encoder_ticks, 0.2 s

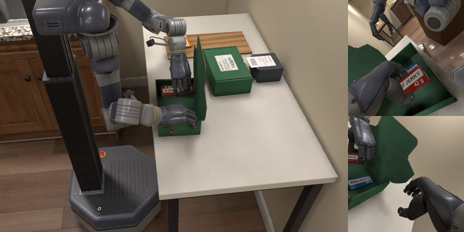R joints 68 11 5 121 64 -113 -56, 318 -374 154, 32 10 -94, 88 33 33, 45, tips 15 17 125, 21 76 125, 4 77 126, -13 77 122, -28 80 109. L joints 12 45 -72 102 54 -76 -20, 339 -108 91, 6 0 -100, 4 100 1, 53, tips 15 -13 125, 21 -81 125, 4 -81 125, -13 -79 122, -28 -91 109. Torso joints 656. Base. Camera 205 -1135 973, 8 70 -71, 99 -12 0
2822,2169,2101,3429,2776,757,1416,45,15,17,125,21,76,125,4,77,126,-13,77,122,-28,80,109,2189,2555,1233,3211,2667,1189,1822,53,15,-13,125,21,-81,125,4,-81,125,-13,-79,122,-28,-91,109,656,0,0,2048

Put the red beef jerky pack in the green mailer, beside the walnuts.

2822,2170,2101,3427,2776,757,1416,45,15,17,125,22,77,126,4,77,126,-13,78,121,-28,80,109,2215,2511,1183,3175,2636,1249,1778,38,15,-20,124,21,-76,125,4,-79,125,-13,-79,122,-28,-91,109,656,0,0,2048
